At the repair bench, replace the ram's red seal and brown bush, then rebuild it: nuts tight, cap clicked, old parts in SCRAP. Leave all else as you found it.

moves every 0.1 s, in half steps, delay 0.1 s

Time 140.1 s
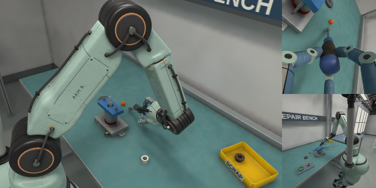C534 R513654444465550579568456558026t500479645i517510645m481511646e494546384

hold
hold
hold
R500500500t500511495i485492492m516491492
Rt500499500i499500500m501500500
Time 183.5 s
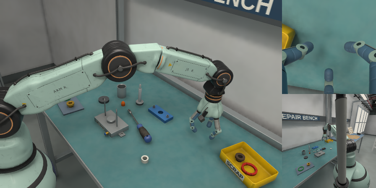C534 R571664431500600501457499590063t500461646i533520647m466519647e488584414

hold
hold
R486486507t500498500i502501500m499501500
R468472516500502500500
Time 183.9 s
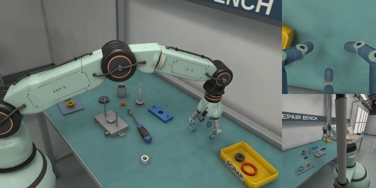C534 R571664431500600501457499590063t500461646i533520647m466519647e487584414

R442470527500504500500
R422478536500504500500
R408484543500506500500
R402486546498508501500
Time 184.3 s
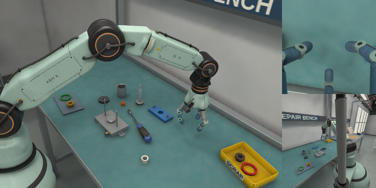C534 R560658436500600501459499591066t500459646i535520647m465520647e479569416

R400486547499508503500
R400488550501510502500
R400488547501510502500
R400488547501510502500
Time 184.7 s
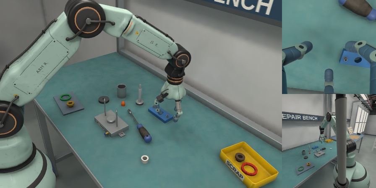C534 R535656448501600501466499594066t500459646i535520647m465520647e465553420

R403488548499510503500
R403486548499510503500
R400486547501512502500
R402488546500512500500
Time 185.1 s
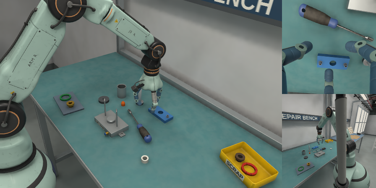C534 R514653458500600501474499596066t500459646i535520647m465520647e451544422

R400488547498512501500
R401488549499512503500
R403488548501512502500
R402488546501512502500
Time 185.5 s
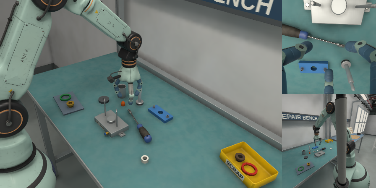C534 R492650468501600500483500599066t500459646i535520647m465520647e439537423

R402488546501512502500
R403488548501512502500
R403488548501512502500
R403488548501512502500
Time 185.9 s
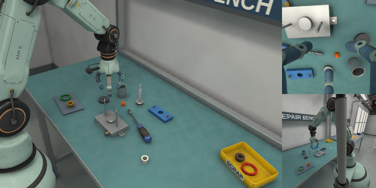C534 R471648478501600501492499600066t500459646i535520647m465520647e429533423

R401490549501510502500
R401494549501510502500
R401498549501510502500
R401502549501510502500
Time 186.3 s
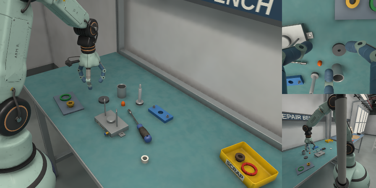C534 R449646489501600501500499600066t500459646i535520647m465520647e422531423

R401510549499510503500
R406518549499508503500
R411528546501506502500
R420538542501506502500
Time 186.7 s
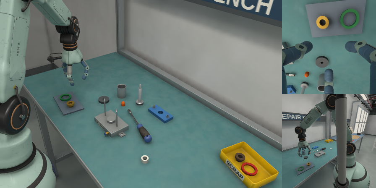C534 R428649499501600500507500600066t500459646i535520647m465520647e418533429

R436548534
R452554526501502502500
R469556518
R478554511
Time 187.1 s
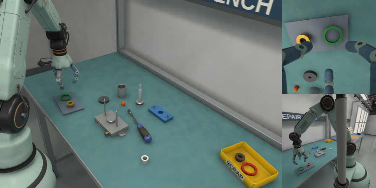C534 R415659505500600500510500600066t500459646i535520647m465520647e414537439

R489546505
R496538502
R500522500502502499500
hold
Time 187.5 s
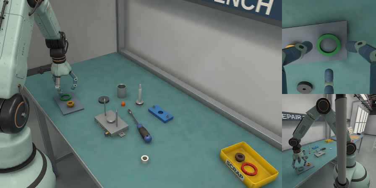C534 R413669506500600500510500599066t500459646i535520647m465520647e414542446

R500500500
hold
R500502500
R500510500
R501518497501498502500
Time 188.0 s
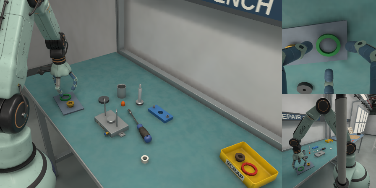C534 R413669506500600501511499599066t500459646i535520647m465520647e414542447

R501526497
R500530500500500500500
R500528500
R500524500
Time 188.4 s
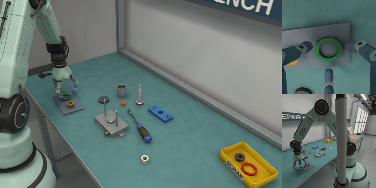C534 R413674506500600501510499599066t500459646i535520647m465520647e414544450

R499518498
R499514498
R500508500
hold
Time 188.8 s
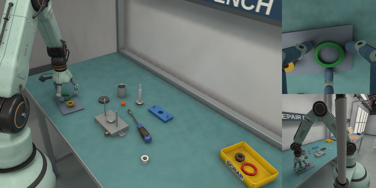C534 R413678506500600501510499599066t500459646i535520647m465520647e414546452

hold
Rt500510500i496498500m504498500
hold
Rt500504500
Rt500503500i496498500m504498500
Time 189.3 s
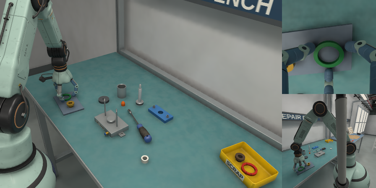C534 R413678506500600502510498599059t500466646i534519646m466519646e414546452

Ri496498500m504498500
Ri496498500m504498500
Ri496498500m504498500
Rt500499500i499500500m501500500
Rt500503499i496498499m505498499
Rt500507498i491495498m509495498
R499500498t500508498i490494497m510494497
R499490498m510494497
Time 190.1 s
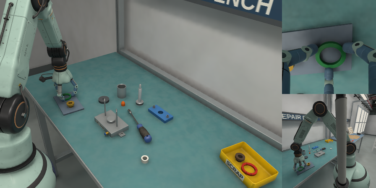C534 R413678506500600501510499599051t500470646i531517646m470517646e414546452

R500476500
R500462500m510495497
R504450496
R514444488
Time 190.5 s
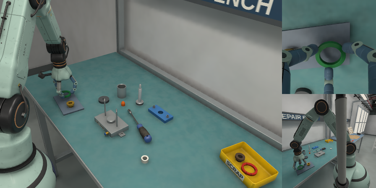C534 R413672506500600501510499599050t500470646i530517646m470517646e414544449

R534446474498498501500
R556456459498494501500
R570464448500492500500
R578470441500492500500
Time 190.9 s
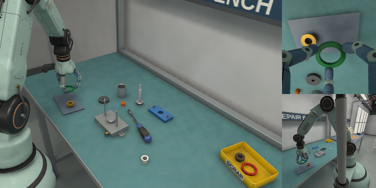C534 R422661499500600501507499600050t500470646i531517646m470517646e416538439

R579474439498490501500
R579474439497488499500i490496497
R580474440499488498500
R579474439499490498500
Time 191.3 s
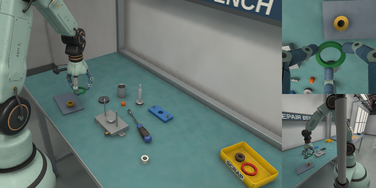C534 R439655486499600501499499600050t500470646i530517646m470517646e420533427

R580474440499490498500
R578474441499488498500
R574476446497488499500
R566480449497492499500
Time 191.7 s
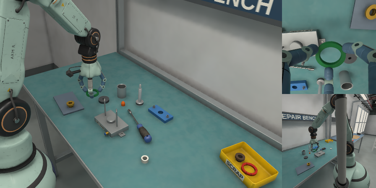C534 R456650473499600502491498600050t500470646i530517646m470517646e422530417

R560482455499494498500
R556484459499494498500
R548488465
R541494471497496499500
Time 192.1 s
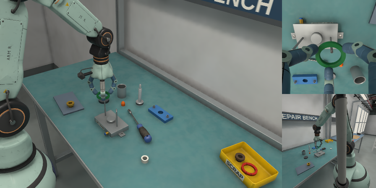C534 R468646464499600501486499599050t500470646i530517646m470517646e423529413

R533502477
R523512484
R511514490
R504508496
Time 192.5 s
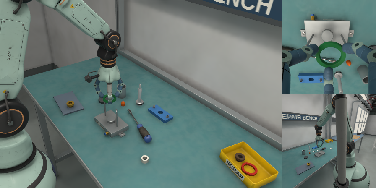C534 R475647459500600500485500599050t500470646i530517646m470517646e425529413

hold
hold
hold
R498522501
R498544501502498499500
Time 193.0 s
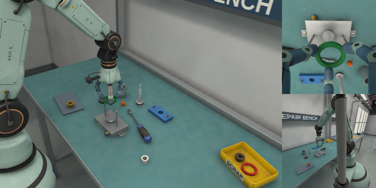C534 R476647458500600500485500599050t500470646i530517646m470517646e425530414

R500558500
R502558499
R499556498
R499548498
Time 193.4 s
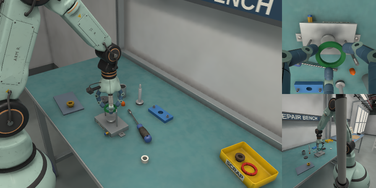C534 R476659458500600501484499599050t500470646i530517646m470517646e431532419

R499538498
R499528498
R500516500
hold
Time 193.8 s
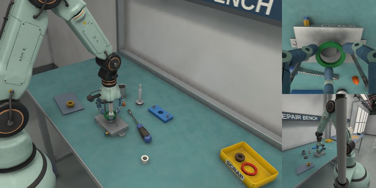C534 R475667458500600501484499599050t500470646i530517646m470517646e436536423

Ri491495498m510496497
hold
R499502498
R500508496
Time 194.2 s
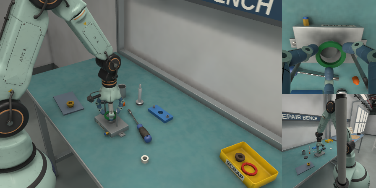C534 R476668458500600501484499599050t500470646i531517646m471517646e436536423

R501512493
R502516495
R501516497
R500514500
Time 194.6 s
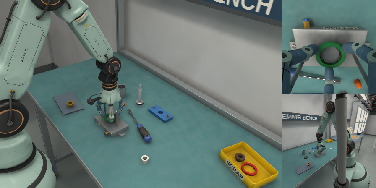C534 R476671457500600501484499599050t500470646i531517646m471517646e438537424

R500514500
R500512500
R498508501
R498504501
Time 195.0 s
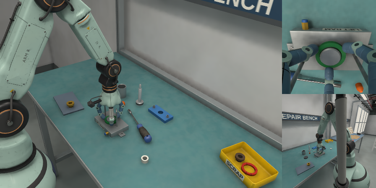C534 R476674457500600501484499599050t500470646i531517646m471517646e439538425

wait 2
Rt500505498i493497498m507497498
Rt500502500i498499500m503499500
Rt500499500i501501500m499501500
Rt500497500i503502500m498502500
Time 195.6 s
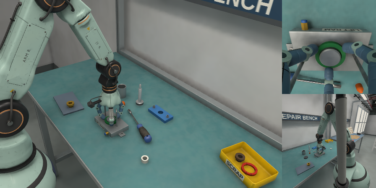C534 R476674457500600501484499599051t500470646i530517646m470517646e440538426

R500500500t500495500i504503500m496503500
Rt500490500i506504500m494504500
Rt500492500i503502500m496502500
Rm499501500
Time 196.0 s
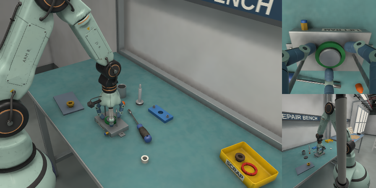C534 R476674457500600501484499599059t500465646i534519647m467519646e440538426

Rt500499500
hold
R500496500
R500478500
R500456500
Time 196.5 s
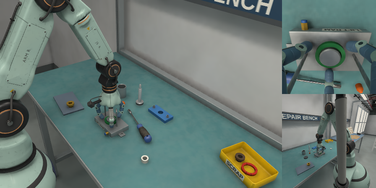C534 R476674457500600501484499599067t500459646i536521647m465521646e439538425

R500430500
R500414500
R502408499
R500416500
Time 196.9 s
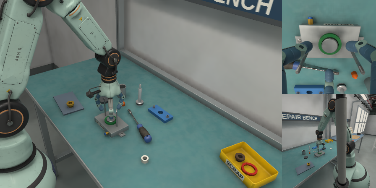C534 R476660457501600501484499599067t500459646i536521647m465521646e431532418

R502434513
R505458529
R509480554
R511500577
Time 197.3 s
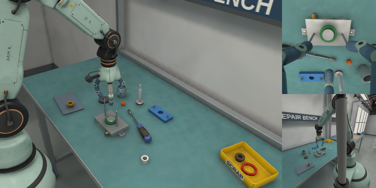C534 R476645460501600501484499599067t500459646i536521647m465521646e425529413

R513514594
R515522602
R514526605
R513526603
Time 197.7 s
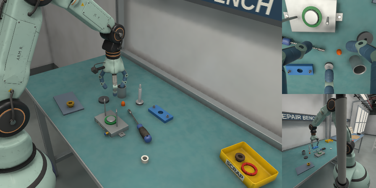C534 R478647479500600500484500599067t500459646i536521647m465521646e432535424

R513524598
R512522592
R512520583
R509522573
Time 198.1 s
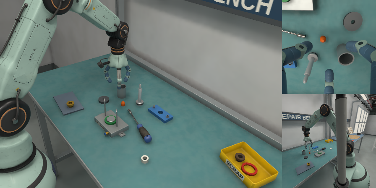C534 R481652500500600500484500599067t500459646i536521647m465521646e438544439

R508526561
R506528548
R504532531
R503530516
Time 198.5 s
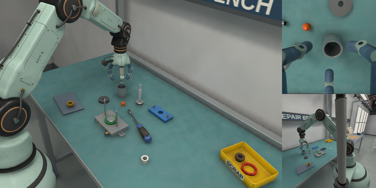C534 R483657514500600500484500599067t500459646i536521647m465521646e442554449

R501520506
hold
R500500500
hold
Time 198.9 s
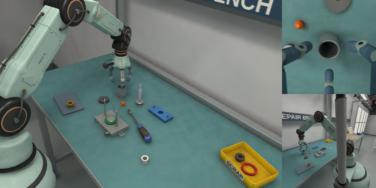C534 R483662516500600501484499599067t500459646i536521647m465521646e443556451

R500502500i499500500m500499500
R502510499t500504499i495497499m505497499
R502520499t500500501i499500500m500499500
R500526500499502498500t500504500i496497500m504497500
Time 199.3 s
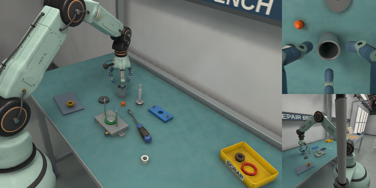C534 R483662516500600501484499599065t500460646i535520646m466520646e443557451

R500530500t500499501i501501501m498501501
R500528500500500500500t500499500
R500522500i502501500
hold
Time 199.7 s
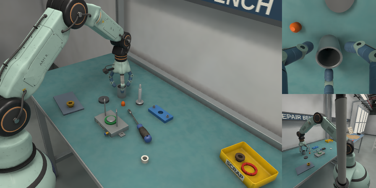C534 R483669516500600501484499599063t500460647i534520647m466520647e444559453

R500502500
hold
hold
Rt500512500i490494500m511494500
hold
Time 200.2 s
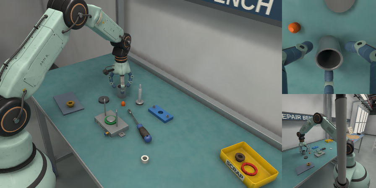C534 R483670516500600501484499599064t500460647i534520647m465520647e444560454

Rt500511500i490494500m510494500
Rt500506498i492496498m508495497
Rt500513495i484491493m517490492
Rt500520491i475486487m525485486
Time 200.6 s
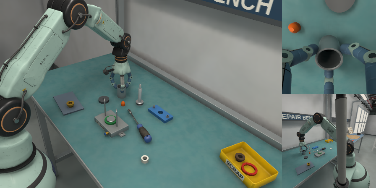C534 R483670516500600501484499599044t500471647i526515647m474515647e444560454

R500492500m524486487
R501474497t500520491i475486486m525486486
R499456485m526486486
R495444462
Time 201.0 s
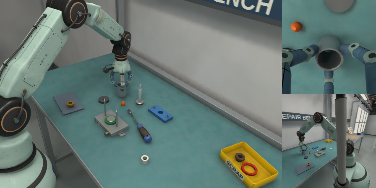C534 R483667516500600501484499599041t500472646i525514646m475514646e444559453

R491442437
R488444417
R486446404
R486448400498500501500
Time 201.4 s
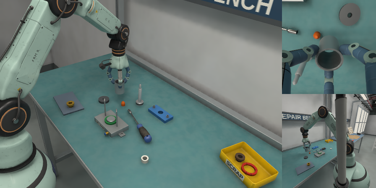C534 R481654501501600501484499599041t500472646i525514646m475514646e440547442

R486450400
R486450400
R486450400
R485450402
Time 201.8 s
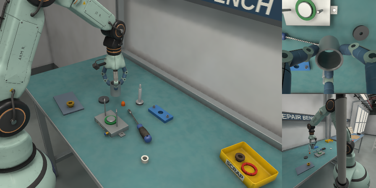C534 R478643479501600501484499599041t500472646i525514646m475514646e431535425

R487460410
R491474422
R491500442
R495528467
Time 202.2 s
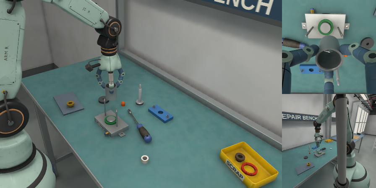C534 R476636461501600501484499599041t500472646i525514646m475514646e422528411

R499550485
R500564496
R500564500
R498558501
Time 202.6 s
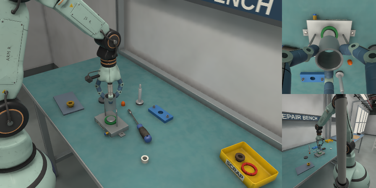C534 R476648458500600500484500599041t500472646i525514646m475514646e424529412

R498548501
R500538500
R500524500
hold
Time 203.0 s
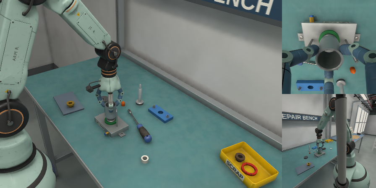C534 R476657458500600500484500599041t500472646i525514646m475514646e430532418

hold
R500500500
hold
R500504500
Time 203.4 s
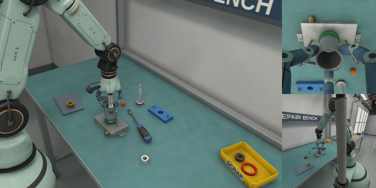C534 R476658458501600500484500599041t500472646i525514646m475514646e431532418

R499510498
R499514498
R500514500501500502500
R500512500
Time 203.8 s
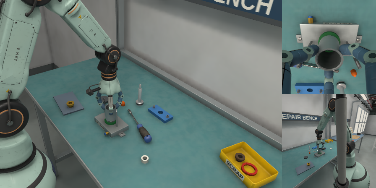C534 R476660458500600500484500599041t500472646i525514646m475514646e432533419

R500510500
R500508500
hold
hold
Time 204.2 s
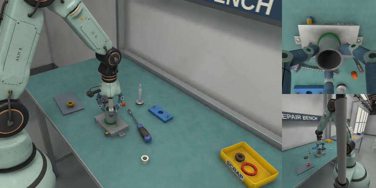C534 R476662458500600501484499599041t500472646i525514646m475514646e433534420

Rt500510497i486492495m514493495
Rt500499500i499500500m501500500
Rt500498500i502501500m498501500
Rt500496500i503502500m497502500
Rt500492500i507504500m493504500
Rt500492500i507504500m493504500
Ri505503500
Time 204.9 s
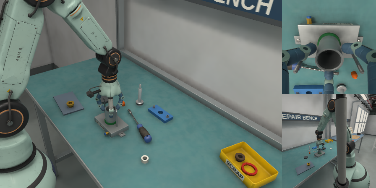C534 R476662458500600501484499599051t500467646i529517646m471517646e433534420

Ri502501500
hold
hold
R500488500
R500466500
